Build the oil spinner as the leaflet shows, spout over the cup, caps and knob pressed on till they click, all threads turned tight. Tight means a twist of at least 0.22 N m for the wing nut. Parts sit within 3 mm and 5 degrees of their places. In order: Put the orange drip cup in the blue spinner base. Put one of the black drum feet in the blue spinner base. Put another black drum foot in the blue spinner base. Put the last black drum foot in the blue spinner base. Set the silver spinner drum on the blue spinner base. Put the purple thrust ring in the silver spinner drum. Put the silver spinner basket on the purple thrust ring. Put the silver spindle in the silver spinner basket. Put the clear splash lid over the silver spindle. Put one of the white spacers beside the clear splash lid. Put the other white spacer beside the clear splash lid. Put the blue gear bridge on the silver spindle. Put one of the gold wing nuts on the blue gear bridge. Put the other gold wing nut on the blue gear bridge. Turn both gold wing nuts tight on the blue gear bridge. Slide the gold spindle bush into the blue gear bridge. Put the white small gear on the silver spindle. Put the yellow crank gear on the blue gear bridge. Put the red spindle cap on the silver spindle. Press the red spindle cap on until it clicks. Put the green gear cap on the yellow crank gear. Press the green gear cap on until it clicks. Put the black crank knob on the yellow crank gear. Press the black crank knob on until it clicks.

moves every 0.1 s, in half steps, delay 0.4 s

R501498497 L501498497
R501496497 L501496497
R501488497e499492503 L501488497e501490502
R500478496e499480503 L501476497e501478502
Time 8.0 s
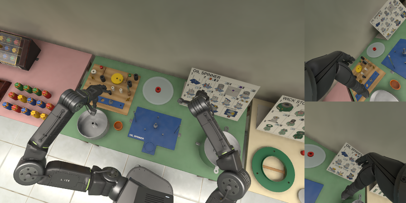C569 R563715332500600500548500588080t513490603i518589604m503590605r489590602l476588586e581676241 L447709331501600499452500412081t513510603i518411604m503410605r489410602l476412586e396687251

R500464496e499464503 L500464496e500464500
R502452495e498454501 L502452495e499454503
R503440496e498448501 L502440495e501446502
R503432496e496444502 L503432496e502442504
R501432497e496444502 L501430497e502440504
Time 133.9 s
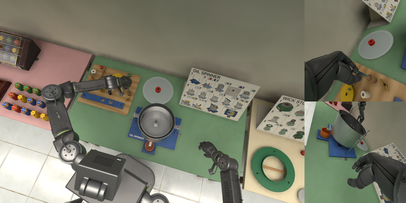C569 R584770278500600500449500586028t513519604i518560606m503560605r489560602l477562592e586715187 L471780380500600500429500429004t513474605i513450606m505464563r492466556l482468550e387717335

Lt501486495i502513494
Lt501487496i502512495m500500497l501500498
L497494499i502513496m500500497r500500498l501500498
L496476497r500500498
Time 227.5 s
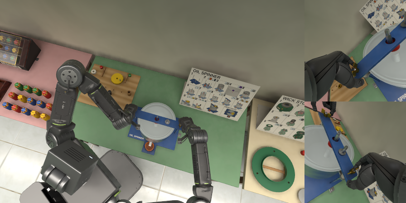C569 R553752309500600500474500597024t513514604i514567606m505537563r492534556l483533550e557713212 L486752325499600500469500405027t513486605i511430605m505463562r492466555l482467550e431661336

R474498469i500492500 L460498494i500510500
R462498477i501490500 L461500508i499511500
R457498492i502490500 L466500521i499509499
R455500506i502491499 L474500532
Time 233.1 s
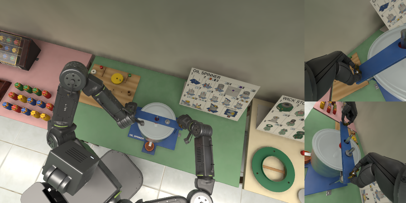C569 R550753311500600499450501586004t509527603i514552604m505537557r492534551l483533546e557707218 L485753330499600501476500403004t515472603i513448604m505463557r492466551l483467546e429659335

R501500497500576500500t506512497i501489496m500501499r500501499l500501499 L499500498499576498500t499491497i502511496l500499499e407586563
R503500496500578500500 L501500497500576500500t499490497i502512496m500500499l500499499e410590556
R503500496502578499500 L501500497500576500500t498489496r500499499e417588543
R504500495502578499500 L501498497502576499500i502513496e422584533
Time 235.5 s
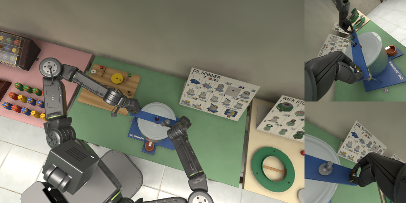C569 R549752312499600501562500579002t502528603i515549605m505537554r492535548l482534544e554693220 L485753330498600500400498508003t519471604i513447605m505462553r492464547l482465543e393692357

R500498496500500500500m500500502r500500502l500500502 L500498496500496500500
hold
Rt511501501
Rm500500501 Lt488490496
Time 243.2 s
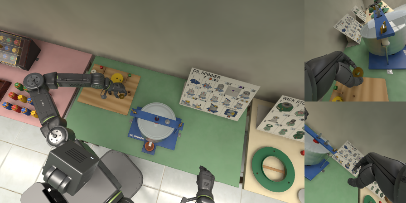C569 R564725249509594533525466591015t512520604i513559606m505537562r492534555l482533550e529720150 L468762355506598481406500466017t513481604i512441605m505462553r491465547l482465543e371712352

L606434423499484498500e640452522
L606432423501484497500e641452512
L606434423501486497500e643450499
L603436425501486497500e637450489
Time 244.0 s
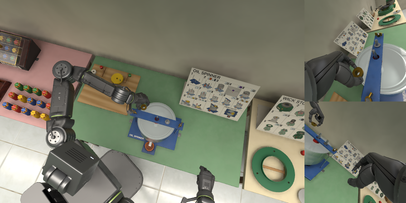C569 R564725249509594533525466591015t512520604i513559606m505537562r492534555l482533550e529720150 L503741331509598482413500451017t513481604i512441605m505462553r491465547l482465543e412698360

L516526487
L504534495
L497526499
hold
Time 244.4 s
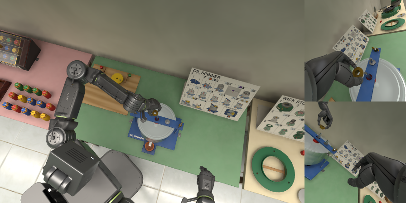C569 R565725249509594533526466591015t512520604i513559606m505537562r492534555l482533550e529720150 L516735321511598483416500445017t513481604i512441605m505462553r491465547l482465543e427693356

hold
hold
hold
L498502501503498501500
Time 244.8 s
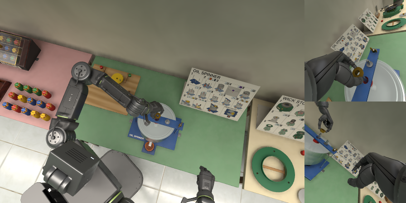C569 R564725249509594533525466591015t512520604i513559606m505537562r492534555l482533550e529720150 L517740320511598483417500444017t513481604i512441605m505462553r491465547l482465543e428696356

L497508504505498502500
L499512503t500485496r500499500
L498518501
L497528499
L495540498
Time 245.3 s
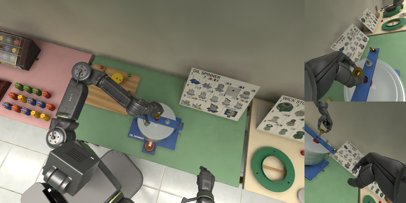C569 R565725249509594533525466591015t512520604i513559606m505537562r492534555l482533550e529720150 L517740320511598483417500444017t513481604i512441605m505462553r491465547l482465543e429696356

L495550498e503524505
L496554500e503526505
L497546499e507518501
L497536499
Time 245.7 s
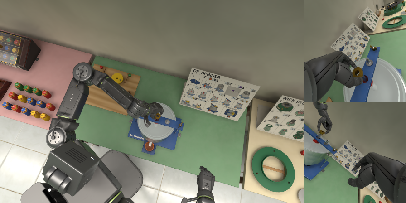C569 R565725249509594533525466591015t512520604i513559606m505537562r492534555l482533550e529720150 L518743321511598485418500443017t512481604i512441605m505462553r491464547l482465543e429697356

L497522499
hold
hold
hold
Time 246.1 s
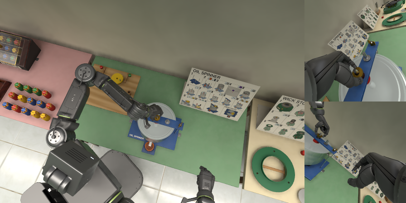C569 R565725249509594533525466591015t512520604i513559606m505537562r492534555l482533550e529720150 L517751321511598485418500443017t512481604i512441605m505462553r491464547l482465543e430700357

hold
hold
hold
L497490499t502486497
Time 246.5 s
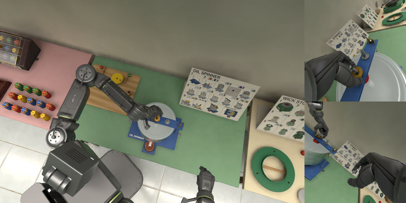C569 R564725249509594533525466591015t512520604i513559606m505537562r492534555l482533550e529720150 L517753321511598485418501443017t512481604i512441605m505462553r491464547l482465543e430701357

L497484499
L498478501
L497478499
hold
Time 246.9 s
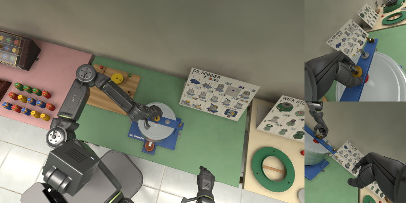C569 R565725249509594533525466591015t512520604i513559606m505537562r492534555l482533550e529720150 L517754321511598485418500443016t512481604i512442605m505462553r491464547l482465543e430702357

L497490499
hold
L496494502
L496496502
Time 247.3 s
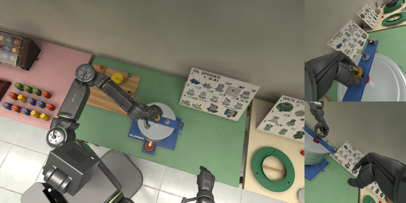C569 R565725249509594533525466591015t512520604i513559606m505537562r492534555l482533550e529720150 L517751320511598485418500443016t513481604i512442605m505462553r491464547l482465543e430700357

hold
hold
L497476499
L497444499
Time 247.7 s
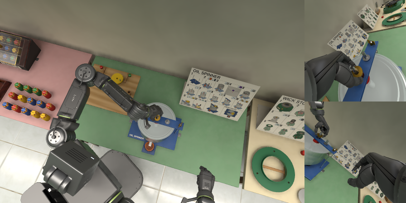C569 R565725249509594533525466591015t512520604i513559606m505537562r492534555l482533550e529720150 L517750321511598485418500443016t513481604i512442605m505462553r491464547l482465543e430700357

L497434499
L496450500
hold
hold
hold
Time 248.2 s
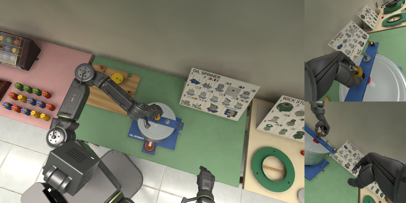C569 R565725249509594533525466591015t512520604i513559606m505537562r492534555l482533550e529720150 L517746321511598485418500443016t513481604i512442605m505462553r491464547l482465543e430697356

hold
L497498499
L498500501496500505500
L501500502493500508500
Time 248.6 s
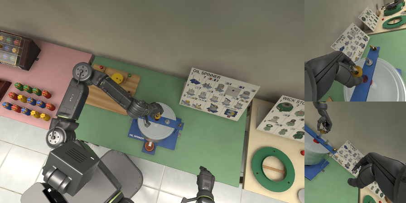C569 R565725249509594533525466591015t512520604i513559606m505537562r492534555l482533550e529720150 L517742321511598485418500443016t513481604i512443605m505462553r491464547l482465543e429696356

L502502504489500513500
L502502504488500516500e513496495
L499502503488500516500e512488493
L499502503490500515500
Le508484493
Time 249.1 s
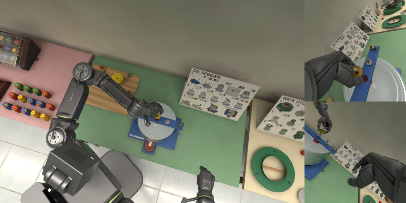C569 R565725249509594533525466591015t512520604i513559606m505537562r492534555l482533550e529720150 L517742321508598483418497443015t513480604i513443605m505462553r491464547l482465543e430696356

L498504501e505482493
L498504501
L497506499
L496504500
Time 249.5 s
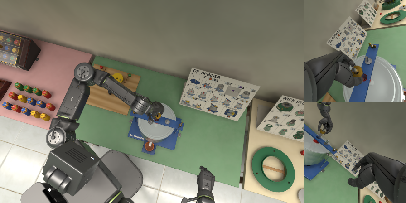C569 R565725249509594533525466591015t512520604i513559606m505537562r492534555l482533550e529720150 L518742321500597477418487444015t513480604i513443605m505462553r491464547l482465543e431695355

L496504500
L496508500
L497512499
L497514499
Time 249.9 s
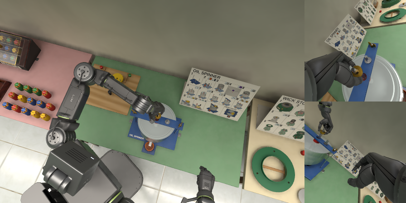C569 R565725249509594533525466591015t512520604i513559606m505537562r492534555l482533550e529720150 L518743321498597476419485444015t513480604i513443605m505462553r491464547l482465543e432693354

L496514497
L495514498
L495514498498500501500
L495514498
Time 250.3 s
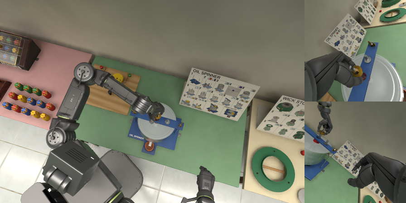C569 R565725249509594533525466591015t512520604i513559606m505537562r492534555l482533550e529720150 L518745321498597476419485444015t513480604i513443605m505462553r491464547l482465543e432694355

L496514500
L496514500
L496514500
L496514500
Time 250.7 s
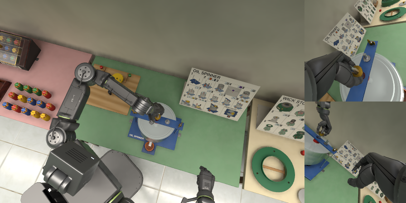C569 R565725249509594533525466591015t512520604i513559606m505537562r492534555l482533550e529720150 L517747321498597476419484444015t513480604i513443605m505462553r491464547l482465543e432695355

L497514499
L497514499
L497514499
L497514499
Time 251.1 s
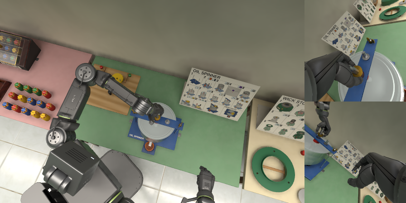C569 R565725249509594533525466591015t512520604i513559606m505537562r492534555l482533550e529720150 L517750321498597475419484444015t513480604i513443605m505462553r491464547l482465543e432696355

L496516500
L496516500
L496494500
hold
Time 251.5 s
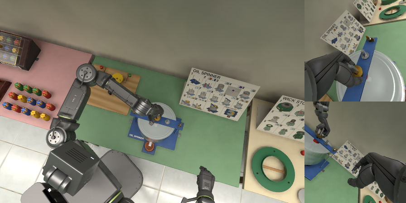C569 R565725249509594533525466591015t512520604i513559606m505537562r492534555l482533550e529720150 L517752321498597475419484444015t513480604i513443605m505462553r491464547l482465543e433698355

hold
hold
L497496499
hold
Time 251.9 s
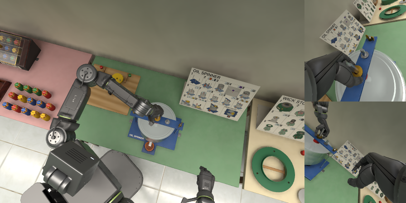C569 R564725249509594533525466591015t512520604i513559606m505537562r492534555l482533550e529720150 L517753321498597475419484444015t513480604i513443605m505462553r491464547l482465543e432698356

L497500499
L497506499
L496510500
L495514498
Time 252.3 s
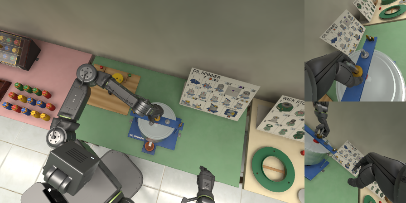C569 R565725249509594533525466591015t512520604i513559606m505537562r492534555l482533550e529720150 L517753321498597475419484444015t513480604i513443605m505462553r491464547l482465543e432698355

L495514498
L497498499
hold
hold
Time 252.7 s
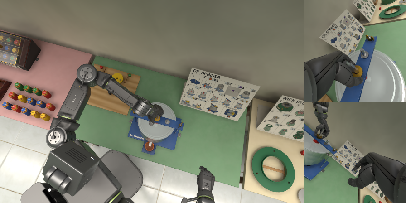C569 R565725249509594533525466591015t512520604i513559606m505537562r492534555l482533550e529720150 L517753321498597475419484444015t513480604i513443604m505462553r491464547l482465543e432698356

hold
hold
hold
L496490500
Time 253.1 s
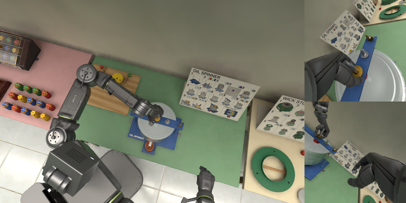C569 R565725249509594533525466591015t512520604i513559606m505537562r492534555l482533550e529720150 L517753321498597475419484444015t513480604i513444604m505462553r491464547l482465543e433698356

L496482500
L496476500
L496476500
hold
L497490499
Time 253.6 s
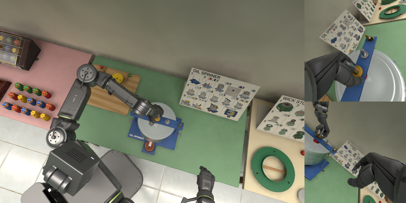C569 R565725249509594533525466591015t512520604i513559606m505537562r492534555l482533550e529720150 L517752321498597475419484444015t513480604i513443605m505462553r491464547l482465543e432698355

hold
Lt501485496i502512497
hold
hold
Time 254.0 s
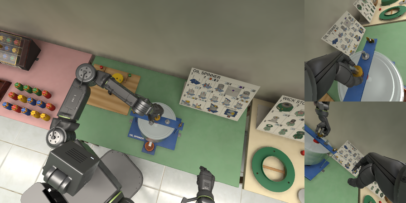C569 R565725249509594533525466591015t512520604i513559606m505537562r492534555l482533550e529720150 L517750321498597475419484444015t513480604i513443605m505462553r491464547l482465543e432697355

L496470500
L496446502
L496444502
hold
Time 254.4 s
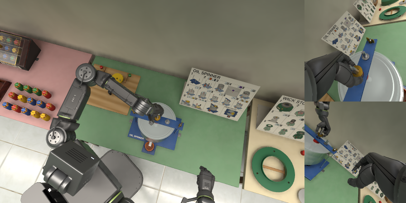C569 R565725249509594533525466591015t512520604i513559606m505537562r492534555l482533550e529720150 L517749320498597475419484444015t513480604i513443605m505462553r491464547l482465543e432697355

L497484499
hold
hold
hold
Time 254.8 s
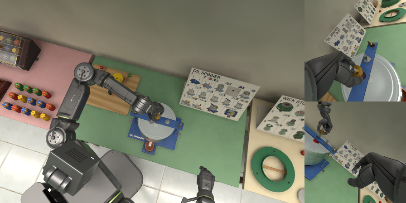C569 R565725249509594533525466591015t512520604i513559606m505537562r492534555l482533550e529720150 L517743321498597475419484444015t513480604i513443605m505462553r491464547l482465543e432694355

L496500500498500501500
L496504502491502505500
L497506504490500508500
L497506504
L499506503
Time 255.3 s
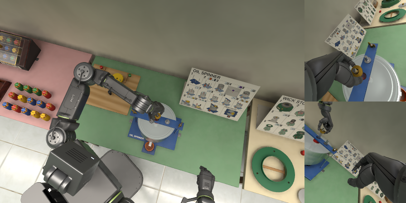C569 R565725249509594533525466591015t512520604i513559606m505537562r492534555l482533550e529720150 L517742320498597475419484444015t513480604i513443605m505462553r491464547l482465543e431694355

L498506501498500501500
L497506499
L496504500
L496506500
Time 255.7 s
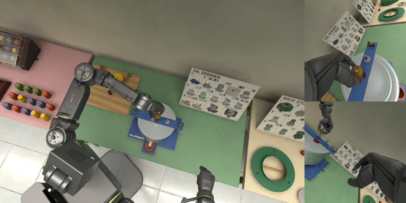C569 R565725249509594533525466591015t512520604i513559606m505537562r492534555l482533550e529720150 L517743321494596471419479445015t513480604i513443605m505462553r491464547l482465543e432695355

L496508500
L497512499
L497514499e502500499
L497514499
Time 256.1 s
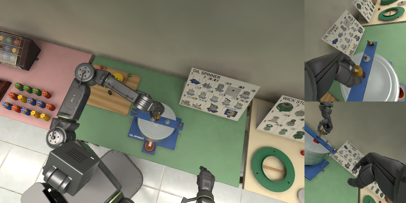C569 R565725249509594533525466591015t512520604i513559606m505537562r492534555l482533550e529720150 L517744321494595471419478445015t513480604i513443605m505462553r491464547l482465543e432695355

L497514499
L496514500
L495514498
L495514498
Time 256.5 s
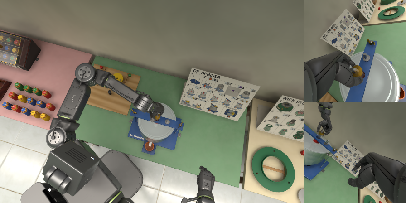C569 R565725249509594533525466591015t512520604i513559606m505537562r492534555l482533550e529720150 L517746321494595471419478445015t513480604i513443605m505462553r491464547l482465543e432696355

L497514499
L497514499
L497516499
L497516499
